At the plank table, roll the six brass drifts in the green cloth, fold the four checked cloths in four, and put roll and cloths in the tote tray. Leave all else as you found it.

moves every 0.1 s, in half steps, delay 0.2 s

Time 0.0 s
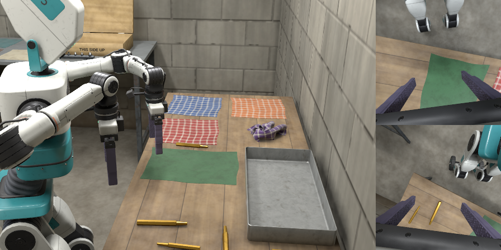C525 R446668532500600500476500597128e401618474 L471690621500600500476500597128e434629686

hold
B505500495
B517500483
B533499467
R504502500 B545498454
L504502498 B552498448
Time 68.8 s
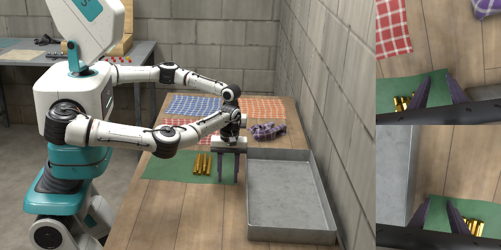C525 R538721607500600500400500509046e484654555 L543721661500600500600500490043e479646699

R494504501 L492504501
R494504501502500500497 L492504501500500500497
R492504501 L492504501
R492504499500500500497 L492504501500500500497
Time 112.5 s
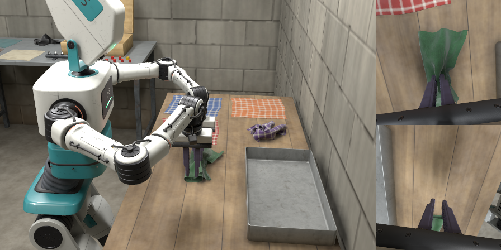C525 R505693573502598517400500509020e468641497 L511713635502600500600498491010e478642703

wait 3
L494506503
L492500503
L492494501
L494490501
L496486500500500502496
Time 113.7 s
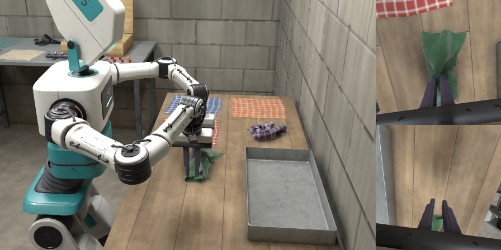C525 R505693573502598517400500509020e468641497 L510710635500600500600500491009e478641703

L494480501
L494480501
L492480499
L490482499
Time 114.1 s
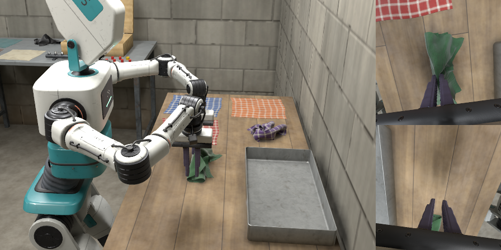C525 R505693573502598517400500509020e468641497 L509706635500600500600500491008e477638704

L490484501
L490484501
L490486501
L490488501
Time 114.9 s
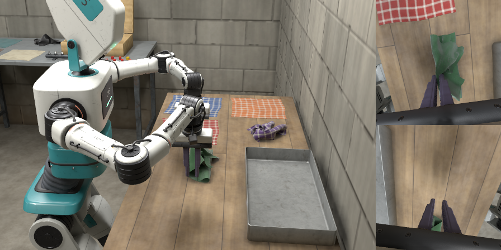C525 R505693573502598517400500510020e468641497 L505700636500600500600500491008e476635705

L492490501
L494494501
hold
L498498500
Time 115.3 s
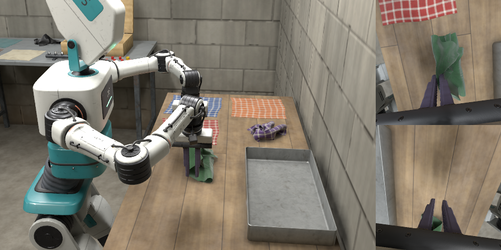C525 R505693573502598517400500510020e468641497 L503697636500600500600500491008e476634706

hold
hold
hold
hold
hold
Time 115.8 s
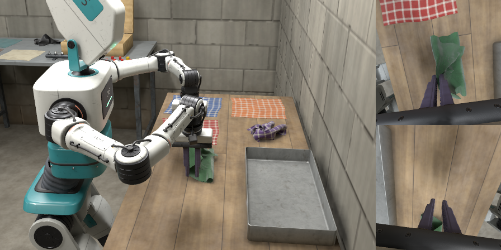C525 R505693573502598517400500510020e468641497 L503697636500600500600500491008e476634706

L498498500
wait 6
L506500499
L514502498
L520502498
L520502498
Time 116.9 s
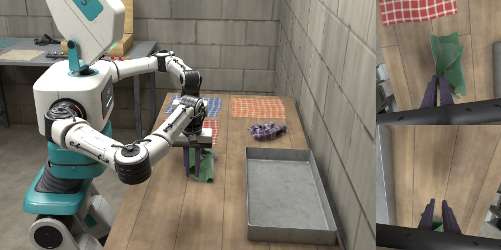C525 R505693573502598517400500509020e468641497 L503697636500600500600500491008e476634706

L522504497
L524506499
L526510499
L528512497
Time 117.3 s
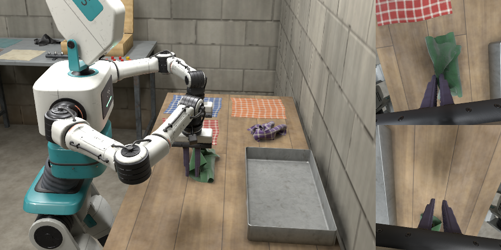C525 R505693573502598517400500510020e468641497 L508698635500600500600500491008e477635704

L528514497
L526516499
L524518497e505504489
L522520497e505504489
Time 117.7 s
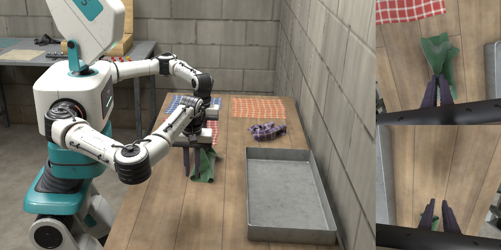C525 R505693573502598517400500510020e468641497 L514701635499600500600501491008e479636701

L520520498e503504492
L516520498
L514518498
L512518501
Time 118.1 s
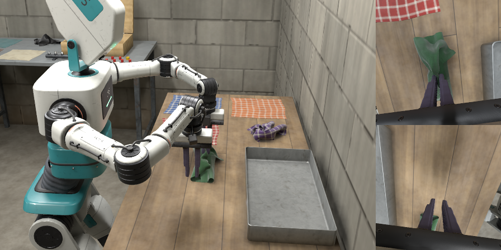C525 R505694573502598517400500509020e468641497 L519705634499600500600501491008e480637699

L512518501
L510518499
L508516497
L508514499
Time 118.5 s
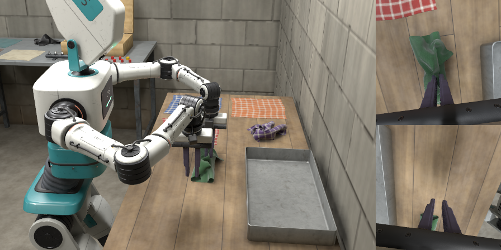C525 R505693573502598517400500509020e468641497 L521709634500600500600500491008e480639697

L504508500
hold
L500500500
hold
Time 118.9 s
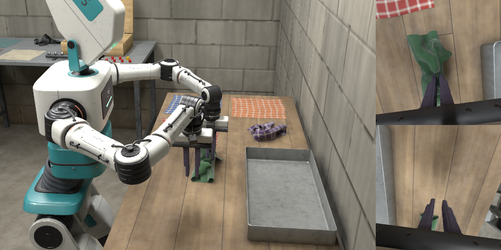C525 R505693573502598517400500509020e468641497 L523712634500600500600500491008e481641696

L500500500500500500525
hold
hold
hold
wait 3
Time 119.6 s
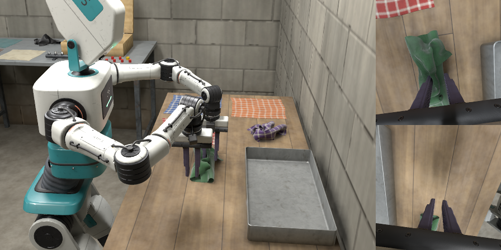C525 R505693573502598517400500510020e468641497 L523712634500600500600500491033e481641696

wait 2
L502488502
L502474502
L502464504
L505462505
L510462517
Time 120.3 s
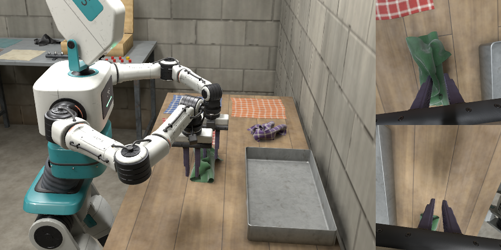C525 R505693573502598517400500510020e468641497 L523709634500600500600500491033e481640696

L517462528
L525472539
L527484543
L525490541
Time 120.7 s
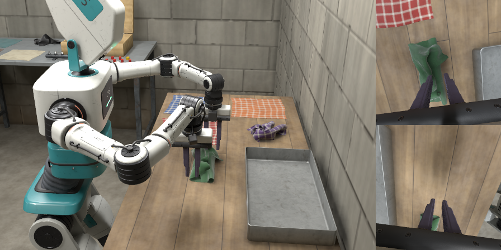C525 R505693573502598517400500510020e468641497 L525702637500600500600500491033e480636698

L522494538
L522496534e493490511
Re500496500 L520496530
L515496526
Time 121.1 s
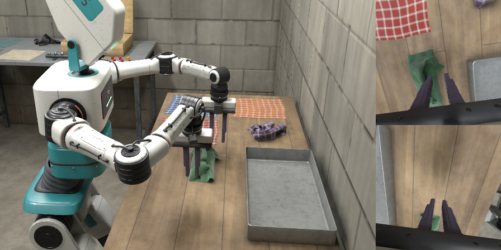C525 R505693573502598517400500509020e468641497 L531698647499600500600500491033e479635701

L513498523
L508500513
hold
hold
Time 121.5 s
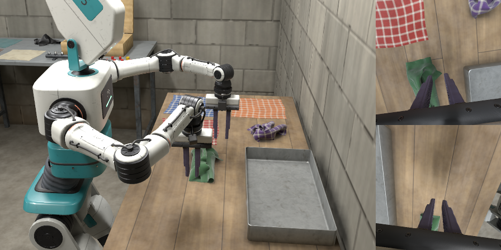C525 R505693573502598517400500509020e468641497 L534697653500600500600500491033e478633702

L500502498500486500510
L500508496500470500500
L500510496500466500500
L498510496500466500500
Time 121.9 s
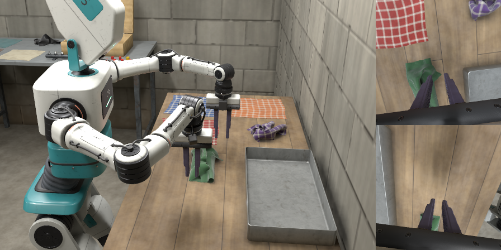C525 R505693573502598517400500509020e468641497 L535697653500600500600500495033e478634702

L498508496500466500500
L500508496500464500500
L500508496500464500500
L500510496500466500500
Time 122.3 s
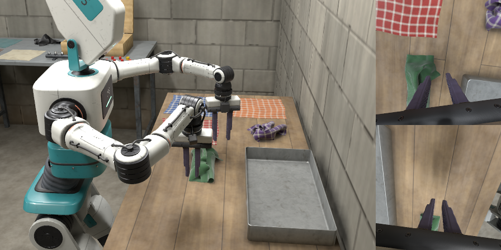C525 R505693573502598517400500510020e468641497 L534699652500600500598500521043e478635702

L500508496500466500500
L498508496500466500500
L498508496500466500500
L500510496500466500500
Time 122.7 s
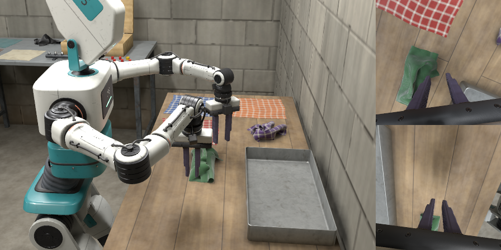C525 R505693573502598517400500510020e468641497 L534701651500600500588500547043e478636702

L500510496500466500500
L498508496500466500500e502498500
L498508496500468500500e502498500
L500508496500468500500e500502500
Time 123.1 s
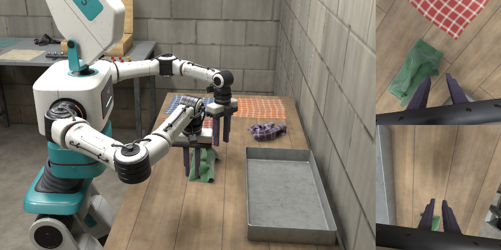C525 R505693573502598517400500510020e468641497 L534703651500600500573500569043e479637701

L500508496500466500500e500504500
L500508498500466500500e500502500
L500508498500466500500
L500510496500466500500
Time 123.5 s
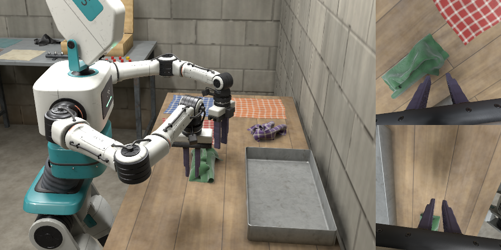C525 R505694573502598517400500510020e468641497 L534705650500600500553500585043e479638701

L498510496500466500500
L498508498500466500500
L500510498500468500500
L500518498500474500500
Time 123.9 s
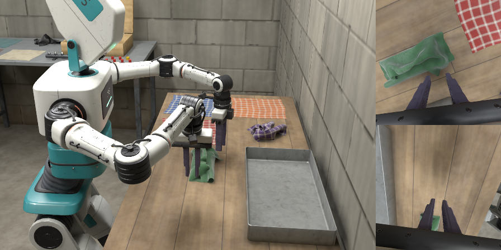C525 R505693573502598517400500510020e468641497 L534707649500600500532500595043e479639701

L500532496500484500500
L497544494
L500544496
L500538498
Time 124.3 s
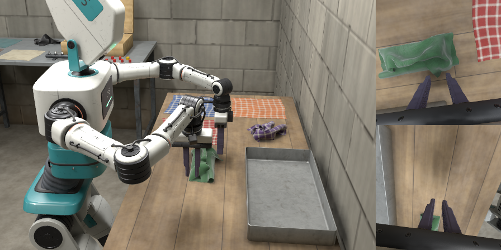C525 R505693573502598517400500509020e468641497 L533711649500600500509500600043e479641700

L500528498e500508498
L500518500e502500498
L500508500
hold
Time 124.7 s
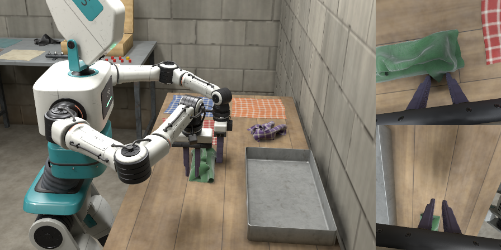C525 R505693573502598517400500509020e468641497 L533720648500600500509500600043e479645699

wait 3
L500504500500500500497
hold
hold
L500502500498500500497
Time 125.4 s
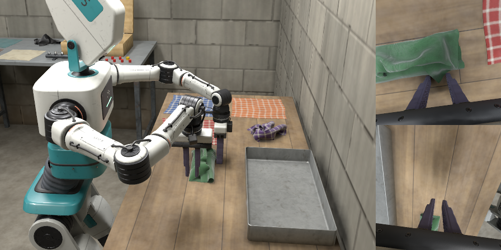C525 R505693573502598517400500510020e468641497 L533721648500600500509500600043e479644699

hold
L500504500500500500497
hold
L500504500500500500497
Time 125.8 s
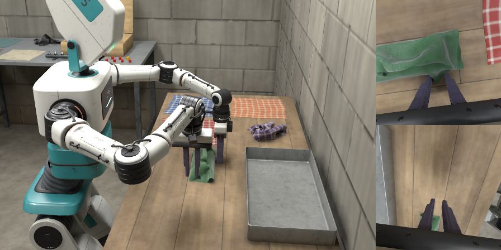C525 R505693573502598517400500509020e468641497 L533721648500600500509500600037e479644699

hold
L498502500498500500497
hold
L500504498500502500497
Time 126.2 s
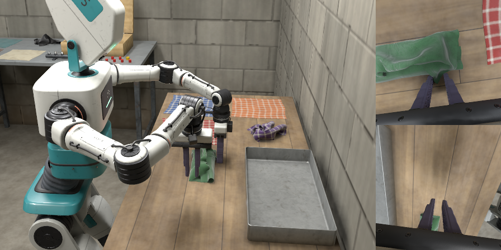C525 R505693573502598517400500509020e468641497 L533721648500600500509500600031e479644699

hold
L500504500500500500497
hold
L500504500500500500497
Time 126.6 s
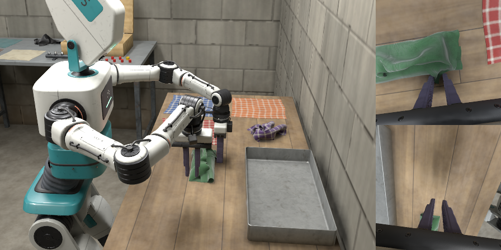C525 R505693573502598517400500509020e468641497 L533721648500600500510500600025e479644699

hold
L500504500500500500497
hold
L498502500498500500497
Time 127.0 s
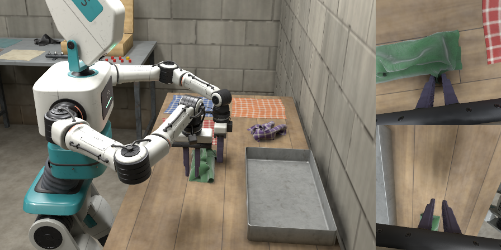C525 R505693573502598517400500510020e468641497 L533721648500600500509499600019e479644699

hold
L500504500500500500497
hold
L500504500500500502497
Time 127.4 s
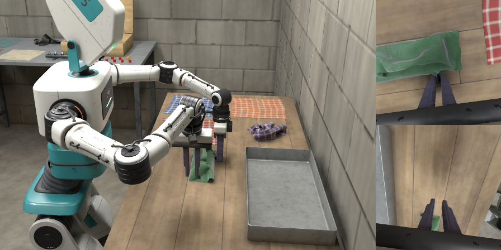C525 R505693573502598517400500510020e468641497 L533721648500600500509500600013e479644700

hold
L500504498500500500497
hold
hold
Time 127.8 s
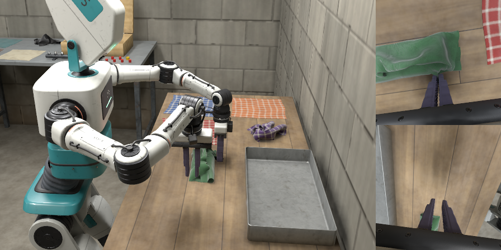C525 R505693573502598517400500510020e468641497 L533721648500600500509500600005e479644699

hold
hold
L500502500500500500508
hold
hold
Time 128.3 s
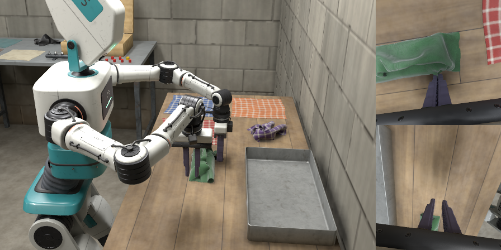C525 R505693573502598517400500510020e468641497 L533721648500600500509500600002e479644699

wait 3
L498502500500500500504
hold
L500500500
hold
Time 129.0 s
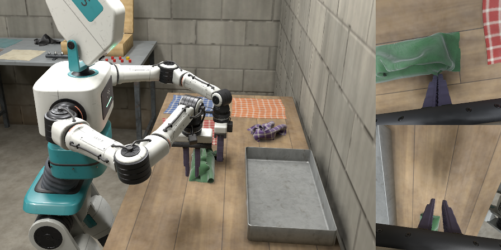C525 R505693573502598517400500510020e468641497 L533721648500600500509500600002e479644699

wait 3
R503500508500500500530 L500494502500504500500
R506500515 L500488504500510500500
R508498519 L501484508500512500500
R509498523 L501482508500512500500
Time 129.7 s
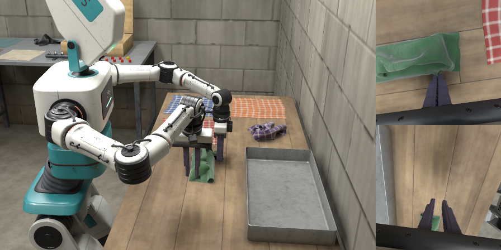C525 R505693573502598517400500510020e468641497 L533720648500600500510500599002e479644699

R509498525 L503480508500514500500
R509498529 L503478510500518500500
R512498531e517494524 L501474512500520500500
R514498535e520490530 L501472512500520500500
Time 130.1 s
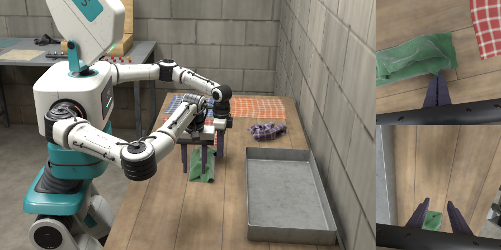C525 R507693578501599517400500509050e471641501 L533716649500600500520500598002e479643701

R514498537 L502472514500522500500
R514498537 L502472518500522500500
R514498537 L500470520500524500500
R512498537 L501470522500526500500
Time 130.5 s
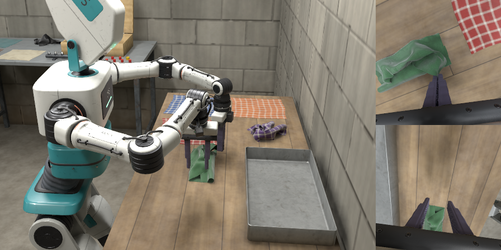C525 R510693586501599517400500509050e476640508 L534710652500600500536500593002e478640703

R512498533 L501474524500528502500
R512500531 L501476524500526502500
R509500529 L501478522500524500500
R509500525 L501480522502522500500
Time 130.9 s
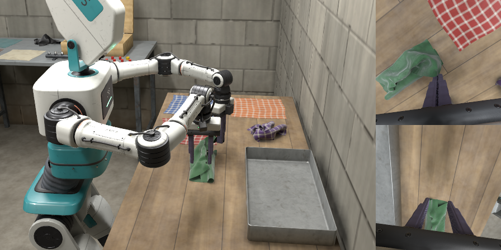C525 R513692593501599517400500509050e480639516 L534705657500600500551500586002e476637705

R508500521 L502482520500518500500
R507500521 L502482518500518500500
R506500519 L500484518500516500500
R506500517 L500486516500514500500
